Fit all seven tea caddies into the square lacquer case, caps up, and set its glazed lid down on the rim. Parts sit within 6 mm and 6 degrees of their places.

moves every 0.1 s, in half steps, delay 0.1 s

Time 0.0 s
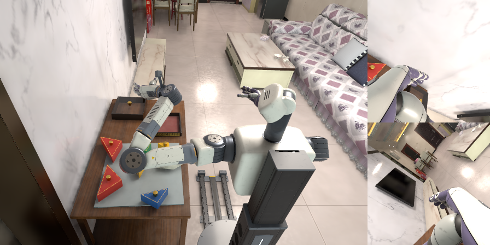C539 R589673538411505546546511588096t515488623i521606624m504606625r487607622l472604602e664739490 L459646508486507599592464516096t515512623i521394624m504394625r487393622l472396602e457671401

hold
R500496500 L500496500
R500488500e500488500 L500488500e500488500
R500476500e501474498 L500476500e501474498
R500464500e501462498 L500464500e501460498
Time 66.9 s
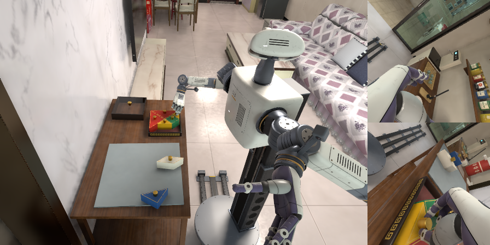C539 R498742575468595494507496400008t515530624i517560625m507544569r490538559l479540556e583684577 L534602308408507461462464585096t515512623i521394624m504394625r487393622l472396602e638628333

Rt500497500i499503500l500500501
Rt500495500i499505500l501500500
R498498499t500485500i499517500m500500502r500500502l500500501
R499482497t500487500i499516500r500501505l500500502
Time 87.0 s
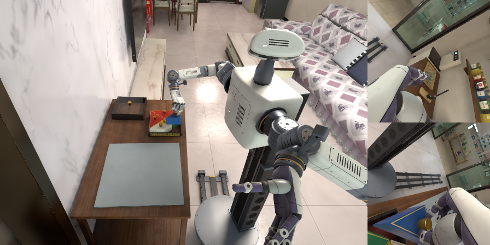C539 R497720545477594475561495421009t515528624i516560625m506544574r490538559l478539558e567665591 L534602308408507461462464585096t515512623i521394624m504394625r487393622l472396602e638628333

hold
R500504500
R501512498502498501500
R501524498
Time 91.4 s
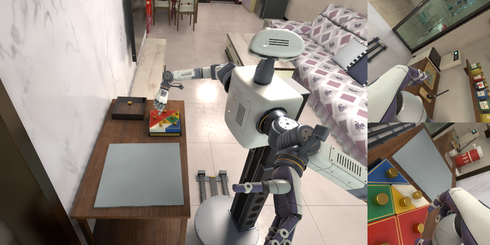C539 R468729564467594497496495400036t515512625i516582625m506544574r490541566l478539559e561670589 L534602308408507461461464585096t515512623i521394624m504394625r487393622l472396602e638628333

R451500532502536501500
R449500531499536502500e480494503
R449500531499538502500
R448498533502538501500
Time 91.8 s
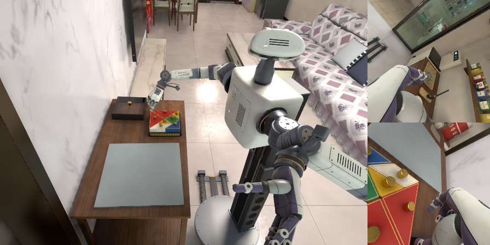C539 R457730571467594506469495405036t515512625i516582625m506544574r490541566l478539559e557670589 L534602308408507461461464585096t515512623i521394624m504394625r487393622l472396602e638628333

R449500531502538501500
R449500531499538502500
R448500533499538502500
R448498533500538500500
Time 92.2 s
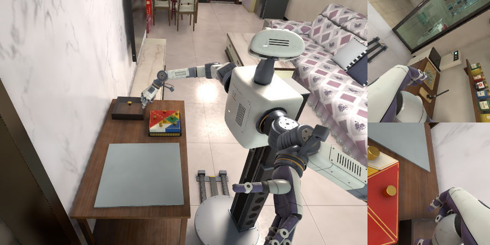C539 R446730578470594515444495417036t515512625i516582625m506544574r490541566l478539559e551668589 L534602308408507461461464585096t515512623i521394624m504394625r487393622l472396602e638628333

R448498533502538501500
R449500531502536501500e461476501
R449500531501536503500
R448500533499538502500
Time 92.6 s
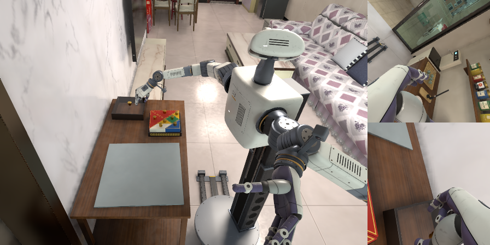C539 R435730585475594523424495436036t515512625i516582625m506544574r490541566l478539559e543664590 L534602308408507461461464585096t515512623i521394624m504394625r487393622l472396602e638628333

R446500532499538502500
R446500532500538500500
R448500533502538501500
R448500533502538501500
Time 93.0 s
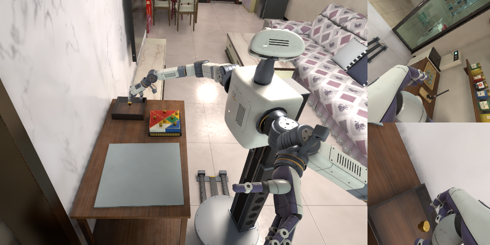C539 R424730592481594528409494459036t515512625i516582625m506544574r490541566l478539559e533665586 L534602308408507461461464585096t515512623i521394624m504394625r487393622l472396602e638628333

R454504529502534501500
R461510523500528500500
R473520515500520500500
R484526509502512501500
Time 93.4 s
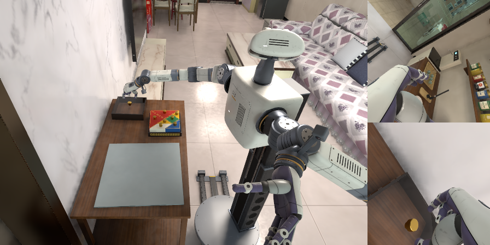C539 R415730598488594532402494480036t515512625i516582625m506544574r490541566l478539559e523671579 L534602308408507461461464585096t515512623i521394624m504394625r487393622l472396602e638628333

R494522504
R499514502
hold
hold
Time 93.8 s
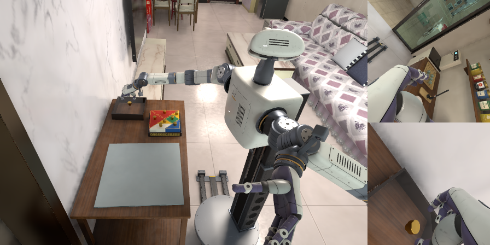C539 R412734600490594534401494488036t515512625i516582625m506544574r490541566l478539559e520674575 L534602308408507461461464585096t515512623i521394624m504394625r487393622l472396602e638628333

hold
R499504502t500505500i500495500
R501508503
R502516501i500495500
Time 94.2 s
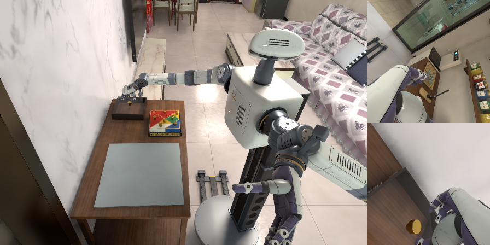C539 R412735600490594534401494488033t515514625i516579625m506544574r490541566l478539559e520675575 L534602308408507461461464585096t515512623i521394624m504394625r487393622l472396602e638628333

R502524501t500504500i500495500
R500528500t500504500
R500528500t500504500i500496500
R501522498t500504500i500496500
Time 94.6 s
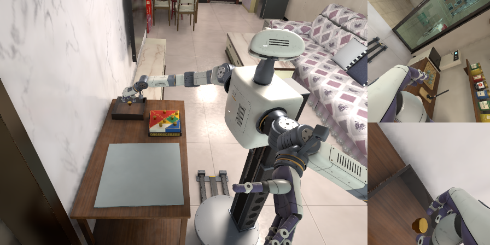C539 R413740600490594534401494488025t515519625i516574625m506544574r490541566l478539559e519676573 L534602308408507461461464585096t515512623i521394624m504394625r487393622l472396602e638628333

R500512500t499504500i499496500
R500504500t499505500i499496500
Rt500505500i500496500
Rt500500499i500496500
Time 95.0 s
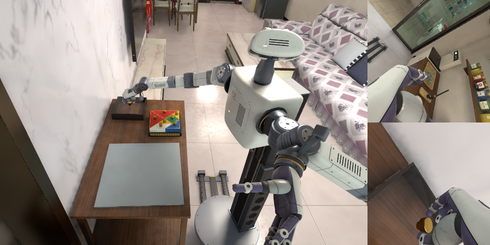C539 R413743600490594534401494488019t515523625i515570625m506544574r490541566l478539559e518678572 L534602308408507461461464585096t515512623i521394624m504394625r487393622l472396602e638628333

Rt500499500i500495500
Ri500496500
Ri500495500
Ri500495500
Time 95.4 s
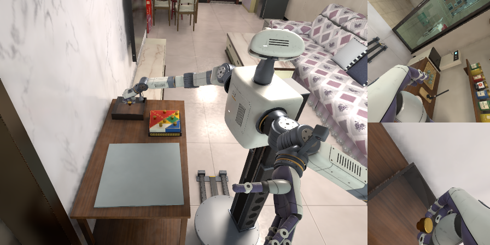C539 R413743600490594534401494488017t515523625i515565625m506544574r490541566l478539559e518678572 L534602308408507461461464585096t515512623i521394624m504394625r487393622l472396602e638628333

Ri500495500
Rt501502500i500499500r499498495
hold
Rr500498495
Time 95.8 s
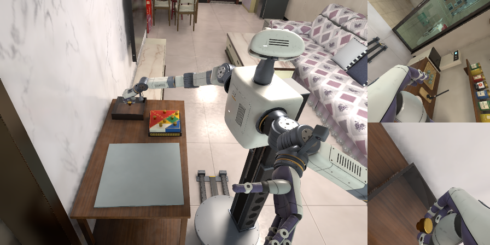C539 R413742600490594534401494488016t515523625i515563626m506544574r490539563l478539559e518678572 L534602308408507461461464585096t515512623i521394624m504394625r487393622l472396602e638628333

Rr500499496
hold
hold
Rm500499500
Rt500501499
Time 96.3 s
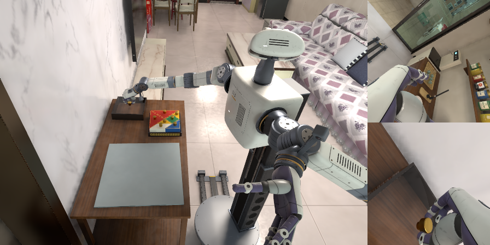C539 R413743600490594534401494488015t515523624i515563626m506544575r490538559l478539559e518678572 L534602308408507461461464585096t515512623i521394624m504394625r487393622l472396602e638628333

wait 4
R500496500
R500490500
R502474501
R503458499
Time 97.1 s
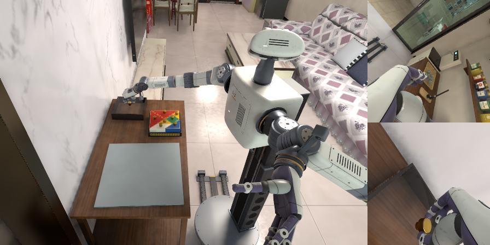C539 R413741600490594534401494488015t515523624i515563626m506543575r490538559l478539559e519677572 L534602308408507461461464585096t515512623i521394624m504394625r487393622l472396602e638628333

R511444494
R523440486
R545440475
R562442464
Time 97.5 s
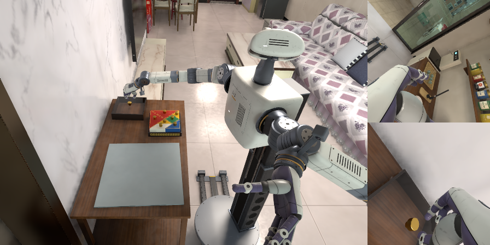C539 R416730598490594534401494488014t515524624i515562626m506543575r490538559l478539559e524672579 L534602308408507461461464585096t515512623i521394624m504394625r487393622l472396602e638628333

R566452460498498499500e561418557
R563466456e552430542
R564476453498498499500e557474525
R575486448499498497500e574522510
